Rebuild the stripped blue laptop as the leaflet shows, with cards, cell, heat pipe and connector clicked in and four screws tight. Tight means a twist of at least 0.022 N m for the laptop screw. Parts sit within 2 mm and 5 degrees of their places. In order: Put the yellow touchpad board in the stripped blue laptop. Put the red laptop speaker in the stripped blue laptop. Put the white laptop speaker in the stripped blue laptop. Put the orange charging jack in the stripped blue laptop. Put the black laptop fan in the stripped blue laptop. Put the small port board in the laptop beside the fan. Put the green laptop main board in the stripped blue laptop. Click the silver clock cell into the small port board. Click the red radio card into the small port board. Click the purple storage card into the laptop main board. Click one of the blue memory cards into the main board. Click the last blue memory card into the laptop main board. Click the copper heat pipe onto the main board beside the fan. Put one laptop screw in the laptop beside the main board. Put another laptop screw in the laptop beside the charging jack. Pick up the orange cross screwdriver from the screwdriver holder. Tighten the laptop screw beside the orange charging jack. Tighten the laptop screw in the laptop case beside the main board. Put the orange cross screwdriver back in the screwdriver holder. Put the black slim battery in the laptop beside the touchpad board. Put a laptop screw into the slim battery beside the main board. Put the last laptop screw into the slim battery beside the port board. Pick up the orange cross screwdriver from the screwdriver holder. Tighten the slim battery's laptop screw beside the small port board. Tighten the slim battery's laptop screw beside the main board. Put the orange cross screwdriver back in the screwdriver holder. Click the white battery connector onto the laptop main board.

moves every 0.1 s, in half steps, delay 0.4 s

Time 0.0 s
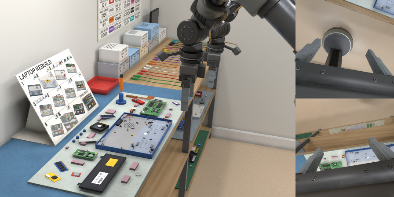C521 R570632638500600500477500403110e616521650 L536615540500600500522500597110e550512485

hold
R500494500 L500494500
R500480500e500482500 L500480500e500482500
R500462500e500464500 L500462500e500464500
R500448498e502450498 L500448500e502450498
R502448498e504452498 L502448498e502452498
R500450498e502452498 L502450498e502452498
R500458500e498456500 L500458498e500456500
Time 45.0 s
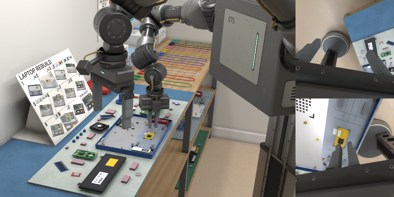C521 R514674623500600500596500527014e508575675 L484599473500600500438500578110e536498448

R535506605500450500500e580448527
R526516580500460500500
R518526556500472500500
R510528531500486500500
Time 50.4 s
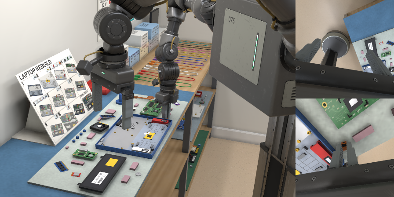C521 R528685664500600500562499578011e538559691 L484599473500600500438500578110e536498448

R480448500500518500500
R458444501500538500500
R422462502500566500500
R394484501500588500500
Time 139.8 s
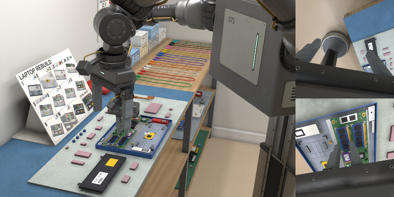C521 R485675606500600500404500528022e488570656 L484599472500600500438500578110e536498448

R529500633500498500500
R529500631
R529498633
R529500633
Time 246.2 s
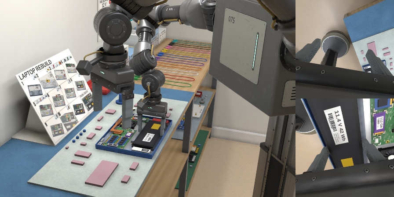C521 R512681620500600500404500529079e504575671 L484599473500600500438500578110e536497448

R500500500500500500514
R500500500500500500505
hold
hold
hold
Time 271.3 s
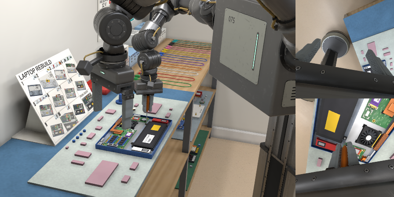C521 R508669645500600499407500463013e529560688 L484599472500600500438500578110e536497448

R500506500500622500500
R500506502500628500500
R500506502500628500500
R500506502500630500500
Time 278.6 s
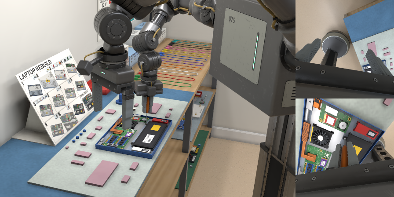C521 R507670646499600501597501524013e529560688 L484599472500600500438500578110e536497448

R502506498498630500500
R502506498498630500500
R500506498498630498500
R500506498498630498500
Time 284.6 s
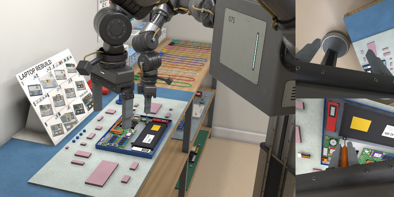C521 R508670646500600500506500400013e529560688 L484599472500600500438500578110e536497448

hold
hold
hold
R500500498500486500500
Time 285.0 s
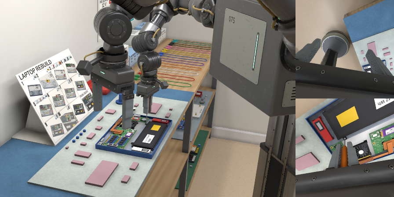C521 R508670645500600500450500413013e528561688 L484599472500600500438500578110e536497448

R500496498500464500500
R500494500500426500500
R502496502500394500500
R502498502500376500500
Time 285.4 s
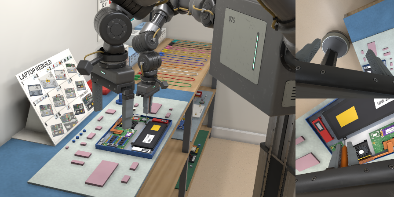C521 R508670645500600500450500414013e529560688 L484599473500600500438500578110e536497448

R502500500500374500500
R500498500500372500500
R498500500500370500500
R498500502500370500500
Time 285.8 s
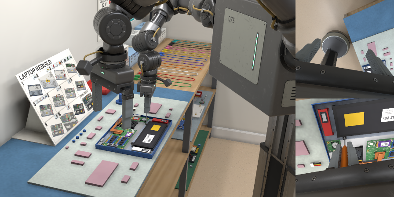C521 R508669645500600500493500400013e529560688 L484599473500600500438500578110e536497448

R500500502500372500500
R500498500500372500500
R500500500500370500500
R500500500500370500500
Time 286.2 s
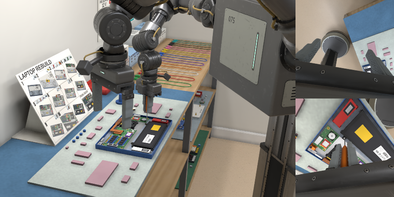C521 R508669646500600500573500432013e529559688 L484599473500600500438500578110e536497448

R498500500500370502500
R498500500500370502500
R500500498500372500500
R500500498500370500500
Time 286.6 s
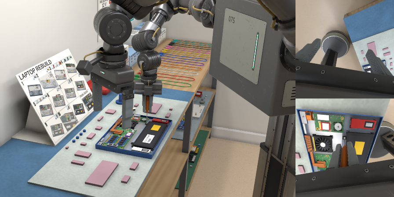C521 R508669646501600500599499514013e529560688 L484599473500600500438500578110e536497448

R500498498500370500500
R500498500500370500500
R500500498500370500500
R500500498500370500500
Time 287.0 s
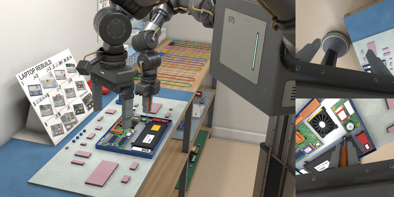C521 R507669646500600500551500586013e529560688 L484599473500600500438500578110e536497448

R500500498500372500500
R500498500500370500500
R502500498498382500500
R502504500498436500500
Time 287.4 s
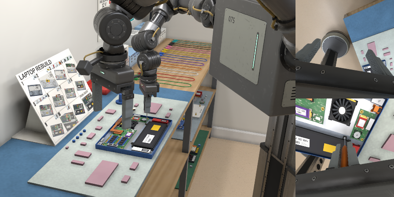C521 R507669645500600500465500594013e528560688 L484599473500600500438500578110e536497448

R500510500500504500500
R500508500500566500500
R500504500500606500500
R500504500500626500500
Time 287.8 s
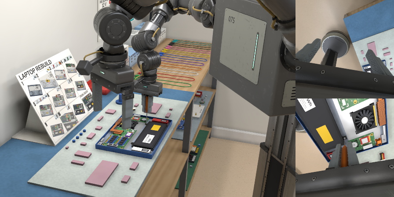C521 R507669645500600500406500533013e528560688 L484599473500600500438500578110e536497448

R500504502500630500500
R500504502500630500500
R500504502500630500500
R500504502500632500500
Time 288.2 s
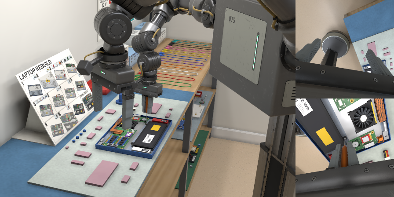C521 R507670645500600500420500560013e528561688 L484599472500600500438500578110e536497448

R502504502500630500500
R502504502500630498500
R502504502500630498500
R502504500500632498500
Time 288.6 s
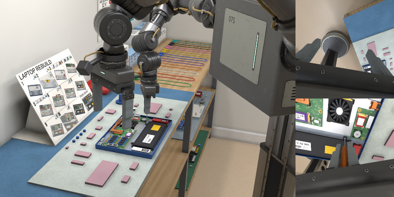C521 R507670645500600500496500600013e528560688 L484599472500600500438500578110e536497448

R502504500500632500500
R502504500500632498500
R502504500500630498500
R502504498500632498500
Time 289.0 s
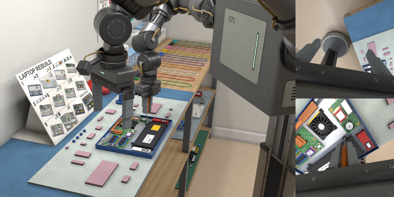C521 R507670646500600500575500566013e529560688 L484599472500600500438500578110e536497448

R502504498500630500500
R502504498500630500500
R502504498498632500500
R502504498498630500500
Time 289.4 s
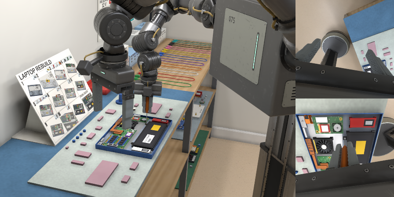C521 R507670646500600500598500482013e528560688 L484599472500600500438500578110e536497448

R502504498498632498500
R500504498498632498500
R500504498500622498500
R500504498500582500500
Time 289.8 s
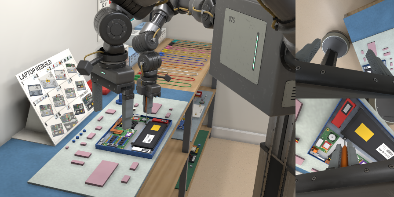C521 R508670646500600500549500413013e529560688 L484599472500600500438500578110e536497448

R500504498500534500500
hold
hold
R500500500498486500500
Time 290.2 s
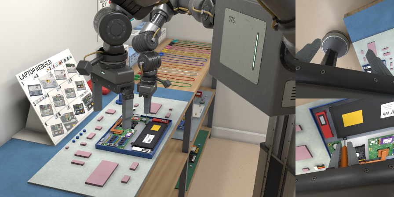C521 R508670645500600500463500407013e528560688 L484599472500600500438500578110e536497448

R502496500498464500500
R502494500500428500500
R502496500500398500500
R500498500500380500500
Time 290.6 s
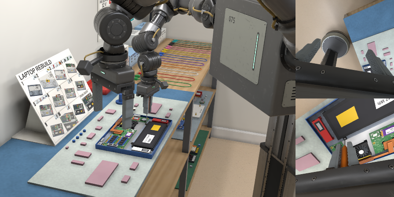C521 R508670645500600500450500413013e528561688 L484599473500600500438500578110e536497448

R500500500500374500500
R500500500500374500500
R500500502500376500500
R500500502500374500500
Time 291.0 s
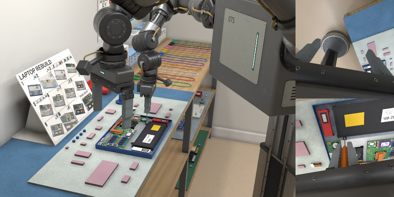C521 R508669645500600500492500400013e529560688 L484599473500600500438500578110e536497448

R500498502500374502500
R500498500500374502500
R500500500500376500500
R498500498500374500500
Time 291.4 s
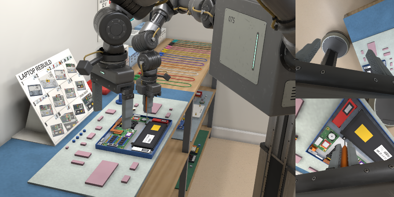C521 R508669646501600500571499429013e528560688 L484599473500600500438500578110e536497448

R498500500500374500500
R498500500500374500500
R500500500500374500500
R500498498500374500500
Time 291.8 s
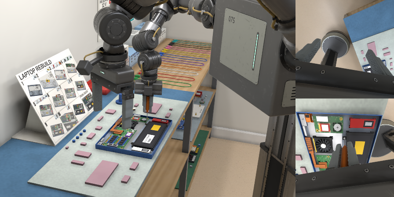C521 R508669646500600500600500508013e528559688 L484599473500600500438500578110e536497448

R500498498500374502500
R500500498500376500500
R500500500500374500500
R500500498498376500500
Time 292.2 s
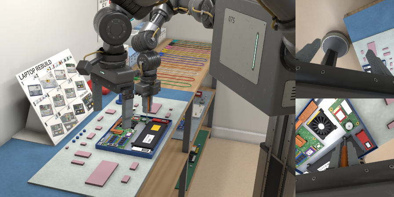C521 R507669646500600500558500581013e528560688 L484599473500600500438500578110e536497448

R500500498498376500500
R502500498500376500500
R500500498500374500500
R502498500500374500500
